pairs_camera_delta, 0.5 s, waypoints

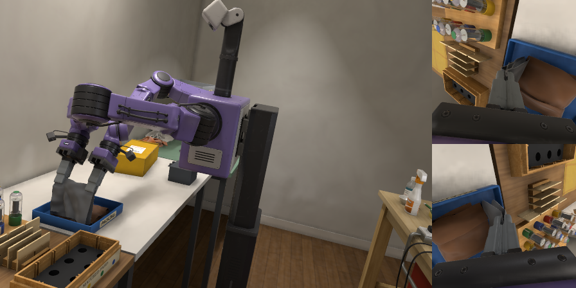R -387 139 1063, -30 89 -35, -9 -39 -92, 4. L -492 115 1085, -23 90 -36, 9 39 91, 4. Base. Camera 554, 17 -96 -22

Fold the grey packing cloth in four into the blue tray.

R: position x=+7 y=+8 z=+46 rotation rx=-1.3 ry=-0.3 rz=+0.1 | L: position x=+7 y=+8 z=+46 rotation rx=-1.4 ry=-0.4 rz=+0.3 grip=+1 | base forward=+0 left=+0 turn_left=+0.0
